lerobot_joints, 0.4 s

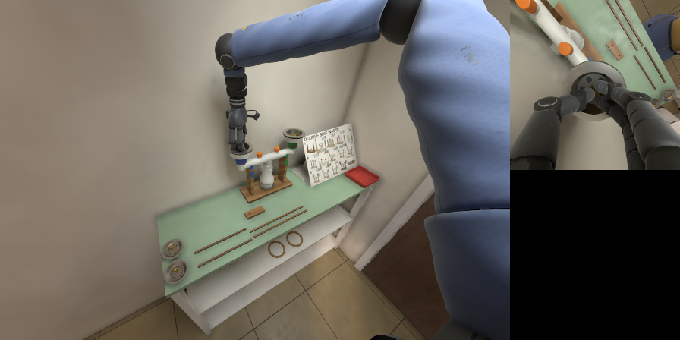R joints 122 19 -116 93 -74 29 4, 805 -38 331, 1 0 -100, -93 37 0, 0, tips 0 -12 175, 15 8 178, -15 10 178. Torso joints 727. Base. Head -8 38. Camera 142 -15 716, 78 -10 -62, -13 -99 0
{"j1.pos": 121.7, "j2.pos": 18.5, "j3.pos": -115.5, "j4.pos": 93.0, "j5.pos": -73.8, "j6.pos": 28.6, "j7.pos": 3.9, "grip.pos": 0, "thumb_x.pos": 0.0, "thumb_y.pos": -11.9, "thumb_z.pos": 174.7, "index_x.pos": 15.2, "index_y.pos": 7.9, "index_z.pos": 177.6, "middle_x.pos": -15.2, "middle_y.pos": 10.3, "middle_z.pos": 177.9, "t1.pos": 727.5, "forward.pos": 0.0, "left.pos": 0.0, "turn_left.pos": 0.0, "pan.pos": -7.7, "tilt.pos": 38.0}

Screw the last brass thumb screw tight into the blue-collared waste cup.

{"j1.pos": 120.0, "j2.pos": 19.1, "j3.pos": -113.0, "j4.pos": 92.5, "j5.pos": -76.1, "j6.pos": 27.1, "j7.pos": 48.4, "grip.pos": 0, "thumb_x.pos": 0.0, "thumb_y.pos": 1.2, "thumb_z.pos": 168.7, "index_x.pos": 15.2, "index_y.pos": -4.0, "index_z.pos": 171.6, "middle_x.pos": -15.2, "middle_y.pos": -2.6, "middle_z.pos": 171.9, "t1.pos": 728.7, "forward.pos": 0.1, "left.pos": 0.0, "turn_left.pos": 0.0, "pan.pos": -7.5, "tilt.pos": 38.0}
